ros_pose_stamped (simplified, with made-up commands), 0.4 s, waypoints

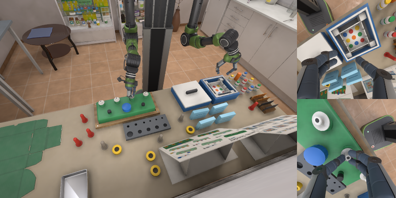R 469 -238 109, 0 0 -100, -94 35 0, 5, tips 0 -10 146, 12 13 147, -12 12 147. L 397 390 217, 0 0 -100, 37 93 0, 44, tips 0 31 145, 12 -30 147, -12 -30 147. Base. Camera 1077 -209 814, -62 9 -78, 9 99 4
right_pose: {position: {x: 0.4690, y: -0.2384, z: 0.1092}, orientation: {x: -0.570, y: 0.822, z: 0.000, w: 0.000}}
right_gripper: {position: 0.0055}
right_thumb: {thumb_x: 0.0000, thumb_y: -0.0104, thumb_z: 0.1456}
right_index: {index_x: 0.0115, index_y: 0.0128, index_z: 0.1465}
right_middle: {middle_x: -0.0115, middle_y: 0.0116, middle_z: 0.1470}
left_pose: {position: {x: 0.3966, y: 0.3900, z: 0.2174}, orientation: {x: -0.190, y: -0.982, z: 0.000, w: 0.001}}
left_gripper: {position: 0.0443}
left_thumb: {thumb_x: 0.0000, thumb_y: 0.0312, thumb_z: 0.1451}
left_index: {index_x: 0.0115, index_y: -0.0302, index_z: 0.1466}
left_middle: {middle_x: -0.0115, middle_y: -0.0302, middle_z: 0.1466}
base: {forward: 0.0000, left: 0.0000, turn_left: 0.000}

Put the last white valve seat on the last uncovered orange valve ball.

right_pose: {position: {x: 0.4690, y: -0.2379, z: 0.1046}, orientation: {x: -0.570, y: 0.822, z: -0.001, w: 0.000}}
right_gripper: {position: 0.0044}
right_thumb: {thumb_x: 0.0000, thumb_y: -0.0106, thumb_z: 0.1457}
right_index: {index_x: 0.0115, index_y: 0.0132, index_z: 0.1465}
right_middle: {middle_x: -0.0115, middle_y: 0.0124, middle_z: 0.1475}
left_pose: {position: {x: 0.3968, y: 0.3901, z: 0.2173}, orientation: {x: -0.190, y: -0.982, z: 0.000, w: 0.002}}
left_gripper: {position: 0.0445}
left_thumb: {thumb_x: 0.0000, thumb_y: 0.0315, thumb_z: 0.1452}
left_index: {index_x: 0.0115, index_y: -0.0305, index_z: 0.1466}
left_middle: {middle_x: -0.0115, middle_y: -0.0305, middle_z: 0.1466}
base: {forward: -0.0001, left: 0.0001, turn_left: 0.000}
